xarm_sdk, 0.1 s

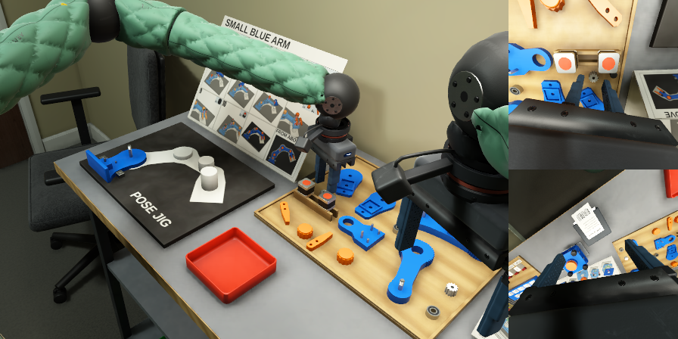R 526 -331 299, 0 0 -100, 32 95 0, 110. L 833 51 50, 0 0 -100, 26 96 0, 34. Base. Camera 160 -435 663, 56 59 -58, 73 -68 1
right.set_servo_cartesian([525.6, -331.4, 299.0, -179.9, 0.0, 161.6])
right.set_gripper_position(850)
left.set_servo_cartesian([832.8, 51.0, 49.8, 179.8, -0.1, 164.7])
left.set_gripper_position(260)
base.move(0.0, 0.0, 0.0)

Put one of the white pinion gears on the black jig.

left.set_servo_cartesian([832.4, 51.5, 46.3, 179.8, -0.1, 164.7])
